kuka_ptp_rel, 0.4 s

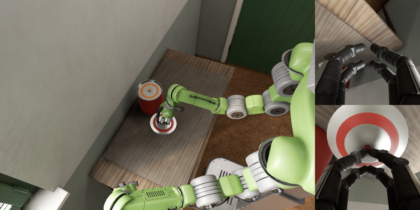R joints -20 -5 62 57 44 -115 -67, 568 13 130, 29 22 -93, -60 80 0, 0, tips 19 -6 146, 18 9 147, -18 5 145, -18 -6 145. L joints 38 7 85 25 143 149 -47, 521 420 244, 25 -28 -93, 75 67 0, 8, tips 18 12 146, 18 -12 147, -18 -11 146, -18 11 146. Torso joints 765. Base. Camera 281 491 1167, 29 -46 -84, -90 -44 -6

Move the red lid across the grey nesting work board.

R: PTP_REL {A1 -0.21, A2 -0.04, A3 -7.34, A4 -0.24, A5 -5.29, A6 10.65, A7 -5.86}
R: SET_thumb({thumb_x -0.2, thumb_y 9.1, thumb_z -6.9})
R: SET_index({index_x 0.0, index_y -13.0, index_z -11.0})
R: SET_middle({middle_x 0.0, middle_y -12.3, middle_z -11.0})
R: SET_ring({ring_x 0.0, ring_y 12.8, ring_z -10.2})
L: GRIP(8.3)
